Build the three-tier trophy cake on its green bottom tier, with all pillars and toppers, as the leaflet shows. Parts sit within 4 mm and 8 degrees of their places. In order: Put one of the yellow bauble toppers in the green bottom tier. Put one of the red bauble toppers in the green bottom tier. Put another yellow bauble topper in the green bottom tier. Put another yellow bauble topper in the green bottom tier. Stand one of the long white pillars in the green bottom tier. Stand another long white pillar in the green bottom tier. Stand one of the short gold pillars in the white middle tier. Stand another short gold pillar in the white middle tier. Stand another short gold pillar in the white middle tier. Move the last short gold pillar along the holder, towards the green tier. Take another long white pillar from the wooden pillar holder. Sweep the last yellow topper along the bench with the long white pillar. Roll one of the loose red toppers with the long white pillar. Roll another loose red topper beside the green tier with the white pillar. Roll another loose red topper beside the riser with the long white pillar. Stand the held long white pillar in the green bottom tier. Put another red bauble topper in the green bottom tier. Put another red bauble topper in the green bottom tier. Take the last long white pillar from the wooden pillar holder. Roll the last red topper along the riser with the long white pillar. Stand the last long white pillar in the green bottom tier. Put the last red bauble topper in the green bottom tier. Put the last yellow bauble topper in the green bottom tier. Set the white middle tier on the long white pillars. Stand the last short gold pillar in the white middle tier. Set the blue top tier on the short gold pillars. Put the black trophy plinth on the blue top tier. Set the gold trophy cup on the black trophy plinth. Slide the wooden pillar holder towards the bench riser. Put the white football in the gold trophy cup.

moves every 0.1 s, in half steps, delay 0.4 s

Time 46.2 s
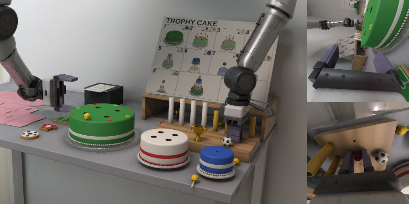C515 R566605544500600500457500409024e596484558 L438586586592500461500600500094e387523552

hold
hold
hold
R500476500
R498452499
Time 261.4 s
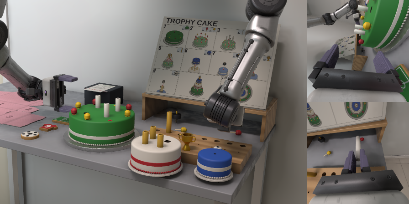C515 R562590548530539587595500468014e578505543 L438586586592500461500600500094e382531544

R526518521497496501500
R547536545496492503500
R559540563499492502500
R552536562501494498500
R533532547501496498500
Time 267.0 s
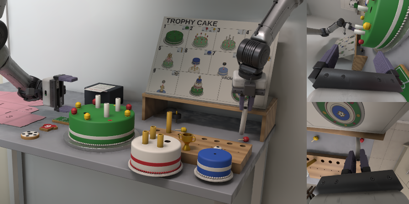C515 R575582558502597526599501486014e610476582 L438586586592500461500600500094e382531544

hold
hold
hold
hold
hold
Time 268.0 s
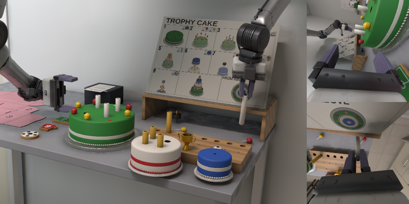C515 R575574560501598518599502486014e612468591 L438586586592500461500600500094e382531544

R447496466496500500500
R419494446495500502500
R402490436495500502500
R394490430493500501500
R389490430493500501500e464566427
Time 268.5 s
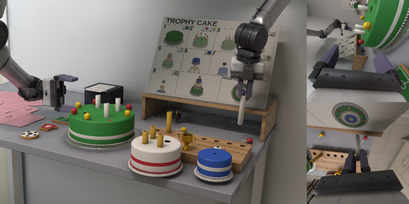C515 R572574558501599517599501486014e612468590 L438586586592500461500600500094e382531544

R386490433493500501500
R384488436493500501500
R382488444490500502500
R378486458490500502500
R374486476490500502500
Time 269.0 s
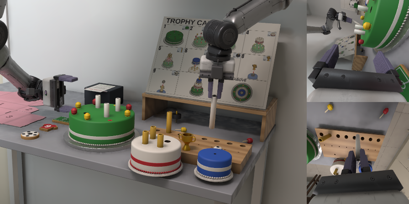C515 R545571540500599511599501486014e606482574 L438586586592500461500600500094e382532544

R372484486490500502500
R371484492490500502500
R371484497488500501500
R371484505488502503500
R373482520488502503500
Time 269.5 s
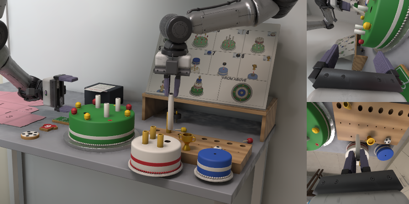C515 R512568529499600503599501486014e590499553 L438586586592500461500600500094e382532544

R382482539488500501500
R391482561490500502500
R406484582490500502500
R419484592490500502500
R432488587490500502500
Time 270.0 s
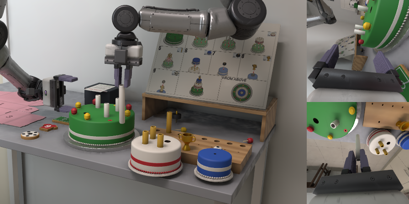C515 R478563531498600492599501485014e564514541 L438586586592500461500600500094e382532544

R448494573493500501500
R469510547496500500500
R484522524
R494518508
hold
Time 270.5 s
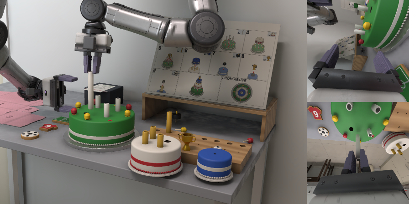C515 R456559552496598483599501486014e539526546 L438586586592500461500600500094e382532544

hold
hold
hold
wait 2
R500506500
R500512500497500501500
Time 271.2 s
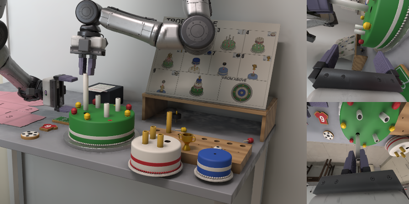C515 R452562556496598481599501486014e534529550 L438586586592500461500600500094e382532544

R502514501
R502514501
R500512500
R500510500
hold
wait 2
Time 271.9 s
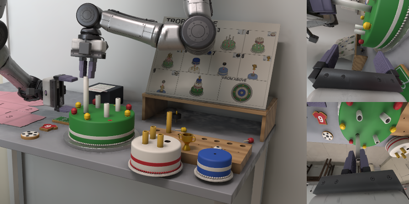C515 R453565556496598480599501486014e534529550 L438586586592500461500600500094e382532544

R500522500
R500546500
R500562500
R500564500e499500506
R500554500
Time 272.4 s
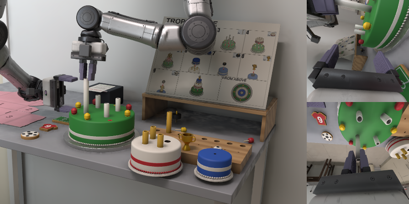C515 R453566556496598480599501486014e535529551 L438586586592500461500600500094e382532544

R500536500500500500511
R499518502
R500506500
hold
hold
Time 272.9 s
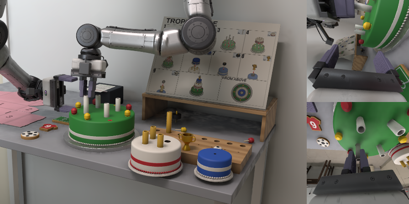C515 R453581556496598480599501486014e535529553 L438586586592500461500600500094e382531544

hold
hold
hold
hold
hold
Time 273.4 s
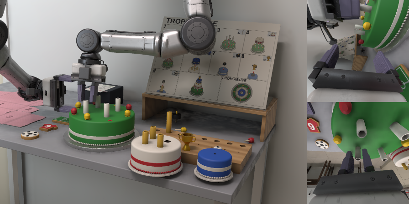C515 R453583556496598480599501486025e535530553 L438586586592500461500600500094e382531544

R506478501502502496500
R520460500505506494500
R548458501511516485500
R579468502518526475500
R606474501522530473500
R624478504524530474500e582462466
R636486502522524477500e598454476
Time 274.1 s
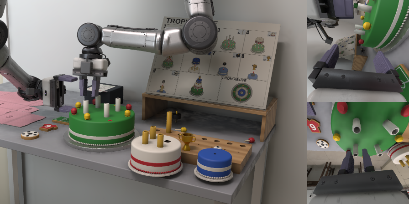C515 R456578557499599483598498482025e536529552 L438586586592500461500600500094e382531544

R635494500519518483500e604448490
R634498502518516486500
R634500502517516488500
R633500499517514488500
R633500499517514488500
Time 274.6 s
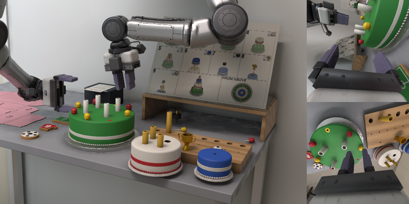C515 R486572557518598500589484457025e555520545 L438586586592500461500600500094e382531544

R632500501514514489500
R634500502514514489500
R634500502517514488500
R633504499517516488500e566436553
R629520499519518487500e549454554
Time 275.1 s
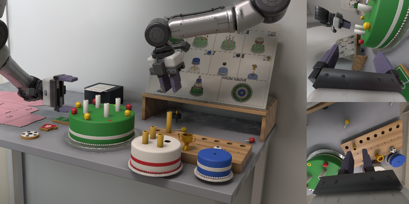C515 R522572558529595512580482443025e583503547 L438586586592500461500600500094e382531544

R623540503524518487500e530478549
R606564499526518488500e505502522
R593584500528520487500e486524493
R577594501528520487500
R562588500525516490500
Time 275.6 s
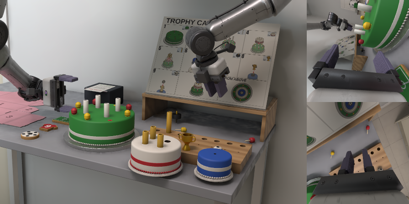C515 R557575558542588522569485429025e601485559 L438586586592500461500600500094e382531544

R544566501519512493500
R529544500512508494500
R513520500
R503506499500502500500
hold
